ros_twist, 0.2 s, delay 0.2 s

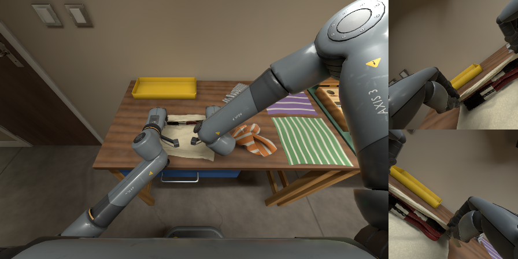R 582 -66 917, 57 0 -82, 82 2 57, 0, tips 16 36 124, 24 48 124, 6 48 125, -13 48 121. L 569 133 920, 57 0 -82, -82 -1 -57, 0, tips 15 -35 124, 23 -47 124, 6 -48 124, -13 -48 121. Base. Head 0 52. Camera 125 0 1416, 62 0 -79, 0 -100 0

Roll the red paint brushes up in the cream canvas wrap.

right_twist: {linear: {x: 0.000, y: 0.000, z: 0.000}, angular: {x: 0.00, y: 0.00, z: 0.00}}
right_gripper: {position: 0.000}
right_thumb: {thumb_x: 0.000, thumb_y: 0.000, thumb_z: 0.000}
right_index: {index_x: 0.000, index_y: 0.000, index_z: 0.000}
right_middle: {middle_x: 0.000, middle_y: 0.000, middle_z: 0.000}
right_ring: {ring_x: 0.000, ring_y: 0.000, ring_z: 0.000}
left_twist: {linear: {x: 0.001, y: -0.001, z: -0.003}, angular: {x: 0.00, y: 0.00, z: 0.00}}
left_gripper: {position: 0.000}
left_thumb: {thumb_x: 0.000, thumb_y: 0.000, thumb_z: 0.000}
left_index: {index_x: 0.000, index_y: 0.000, index_z: 0.000}
left_middle: {middle_x: 0.000, middle_y: 0.000, middle_z: 0.000}
left_ring: {ring_x: 0.000, ring_y: 0.000, ring_z: 0.000}
cmd_vel: {linear: {x: 0.000, y: 0.000}, angular: {z: 0.00}}
head: {pan: 0.00, tilt: 0.00}
